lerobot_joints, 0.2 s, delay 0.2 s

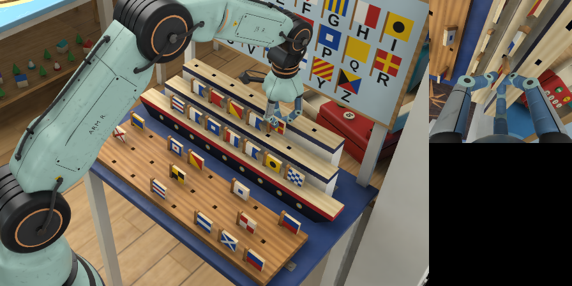R joints 10 33 75 3 60 -11, 570 -104 930, 4 0 -100, 100 -1 4, 3, tips 0 -13 146, 5 6 143, -6 6 143. Torso joints 214. Base. Camera -236 -592 1733, 55 47 -69, 67 -74 2
{"j1.pos": 10.4, "j2.pos": 32.6, "j3.pos": 75.2, "j4.pos": 2.6, "j5.pos": 60.0, "j6.pos": -10.9, "grip.pos": 2, "thumb_x.pos": 0.0, "thumb_y.pos": -12.8, "thumb_z.pos": 145.6, "index_x.pos": 4.7, "index_y.pos": 5.6, "index_z.pos": 142.9, "middle_x.pos": -6.2, "middle_y.pos": 5.6, "middle_z.pos": 142.7, "t1.pos": 214.3, "forward.pos": 0.0, "left.pos": 0.0, "turn_left.pos": 0.0}

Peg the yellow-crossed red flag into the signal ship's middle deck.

{"j1.pos": 10.5, "j2.pos": 32.7, "j3.pos": 75.7, "j4.pos": 2.7, "j5.pos": 59.2, "j6.pos": -11.3, "grip.pos": 4, "thumb_x.pos": 0.0, "thumb_y.pos": 6.1, "thumb_z.pos": 135.0, "index_x.pos": -11.0, "index_y.pos": -6.8, "index_z.pos": 129.1, "middle_x.pos": 10.1, "middle_y.pos": -6.0, "middle_z.pos": 129.9, "t1.pos": 214.3, "forward.pos": 0.0, "left.pos": 0.0, "turn_left.pos": 0.0}
